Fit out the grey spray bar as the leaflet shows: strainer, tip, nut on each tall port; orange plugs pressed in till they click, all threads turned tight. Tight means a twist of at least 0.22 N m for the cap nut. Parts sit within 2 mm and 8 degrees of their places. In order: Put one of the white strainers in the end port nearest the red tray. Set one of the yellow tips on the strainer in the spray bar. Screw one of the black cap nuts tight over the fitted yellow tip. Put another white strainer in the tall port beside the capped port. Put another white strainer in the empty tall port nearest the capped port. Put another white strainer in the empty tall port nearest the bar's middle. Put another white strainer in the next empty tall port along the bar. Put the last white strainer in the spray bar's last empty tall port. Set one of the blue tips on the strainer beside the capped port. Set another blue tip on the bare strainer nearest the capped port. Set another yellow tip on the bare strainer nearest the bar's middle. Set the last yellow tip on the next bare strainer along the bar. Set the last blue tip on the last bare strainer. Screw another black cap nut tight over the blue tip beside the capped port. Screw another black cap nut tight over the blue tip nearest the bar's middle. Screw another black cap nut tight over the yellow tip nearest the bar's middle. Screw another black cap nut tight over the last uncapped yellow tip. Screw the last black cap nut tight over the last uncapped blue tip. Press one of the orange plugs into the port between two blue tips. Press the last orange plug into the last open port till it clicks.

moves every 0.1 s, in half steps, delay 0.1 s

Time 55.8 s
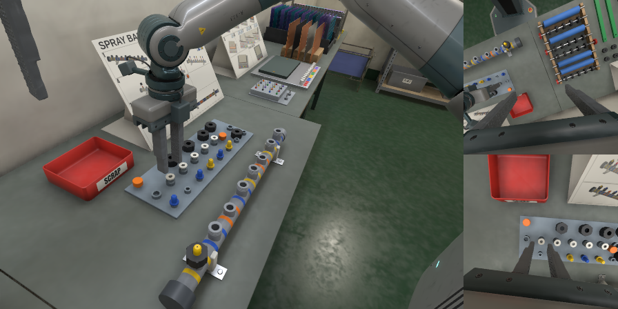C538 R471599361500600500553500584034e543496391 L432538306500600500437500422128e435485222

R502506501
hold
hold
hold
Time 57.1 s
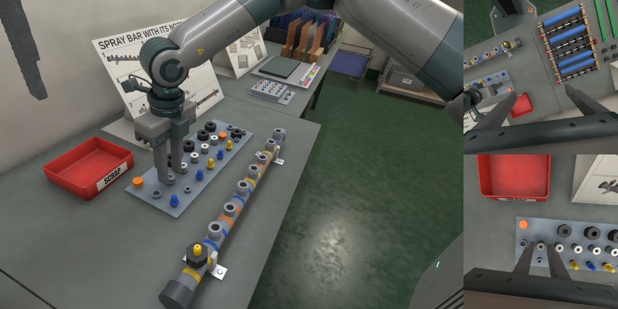C538 R471607362500600500553500585034e541501392 L432538306500600500437500422128e435485222

R503502500
R503500500500500500466
hold
hold
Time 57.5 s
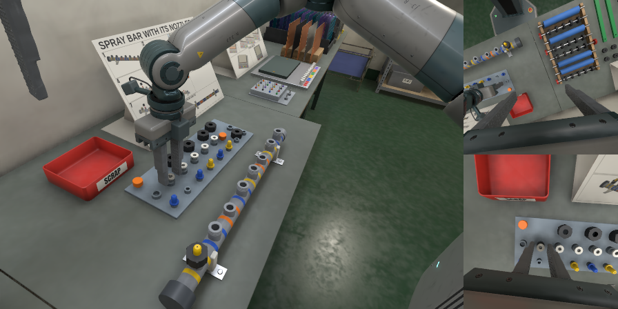C538 R471608362500600500553500585025e541502392 L432538306500600500437500422128e435485222

hold
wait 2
R501486498
R503470500
R503450500
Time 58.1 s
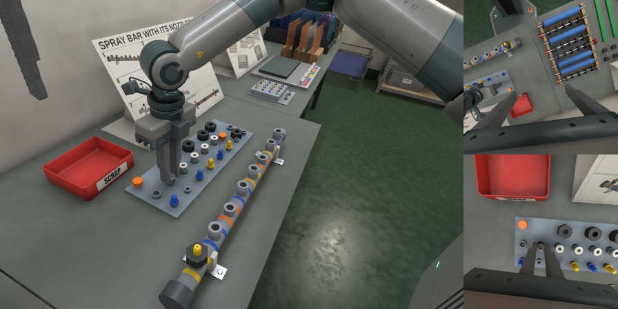C538 R471608362500600500553500585020e541502392 L432538306500600500437500422128e435485222

R506434495
R516420479
R528412461
R543410437
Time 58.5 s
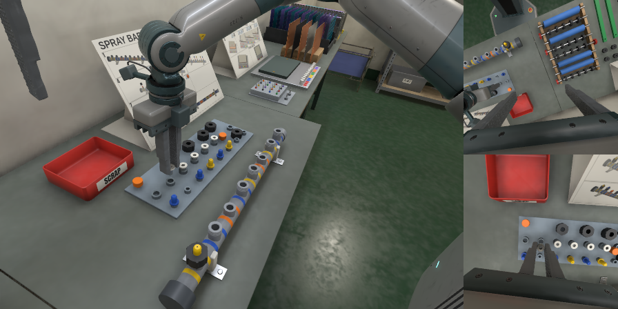C538 R472599361499600500553500584020e544496392 L432538306500600500437500422128e435485222

R553414420e522430474
R563422407
R568432398
R571446393
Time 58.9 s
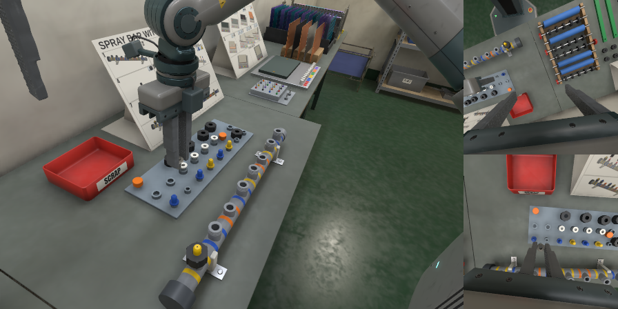C538 R479585349499600500553500585020e548484388 L432538306500600500437500422128e435485223

R574460390
R571478393
R567496403
R556516420e479478464
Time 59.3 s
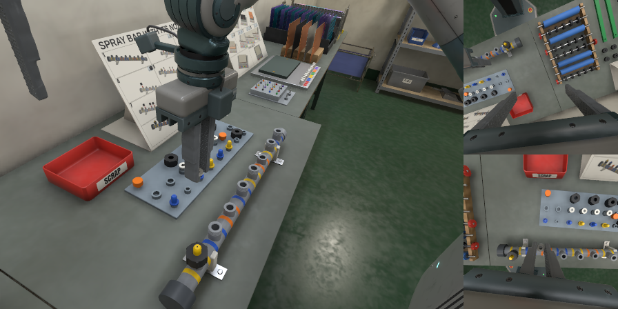C538 R490577332499600501553500585020e550474382 L432538306500600500437500422128e435485223

R543530437
R529536459
R518532476
R510522490
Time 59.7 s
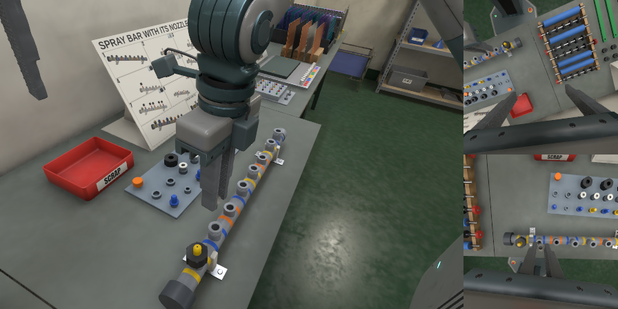C538 R498581320500600500553500585020e546471376 L432538306500600500437500422128e435485223

hold
hold
hold
hold
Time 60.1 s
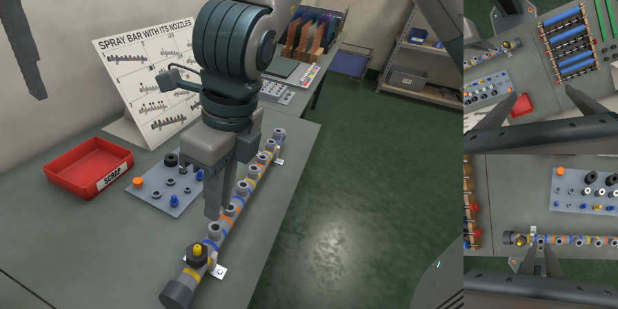C538 R499584319500600500554500584020e545472375 L432538306500600500437500422128e435485223

R503510500
R502520501
R502528501
R502528501
R503524500
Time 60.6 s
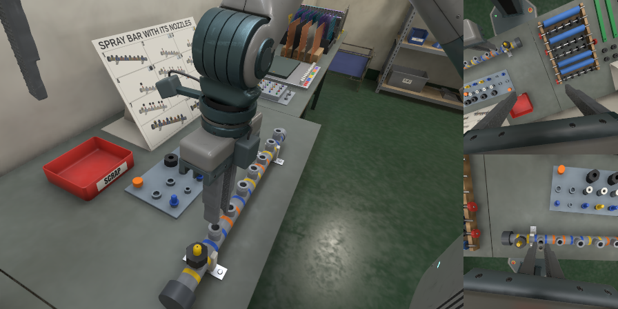C538 R499587319500600500553500585020e543474375 L432538306500600500437500422128e435485223

R503520500
R503520500
R502520501
R502520501
